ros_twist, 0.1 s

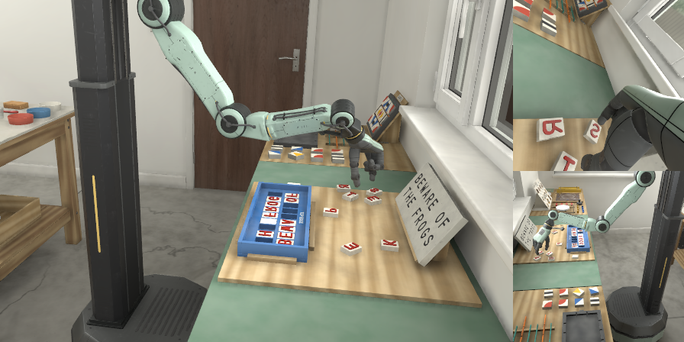R 750 10 72, 14 -10 -99, 63 78 1, 39, tips 20 16 148, 19 96 150, 8 52 89, -13 49 80. Base. Camera 599 -1521 614, -13 93 -33, 99 15 3

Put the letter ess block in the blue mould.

twist: {linear: {x: 0.101, y: 0.051, z: -0.061}, angular: {x: 0.00, y: 0.00, z: 0.00}}
gripper: {position: 0.039}
thumb: {thumb_x: 0.000, thumb_y: 0.000, thumb_z: 0.000}
index: {index_x: 0.000, index_y: 0.000, index_z: 0.000}
middle: {middle_x: 0.000, middle_y: 0.000, middle_z: 0.000}
ring: {ring_x: 0.000, ring_y: 0.000, ring_z: 0.000}
cmd_vel: {linear: {x: 0.000, y: 0.000}, angular: {z: 0.00}}
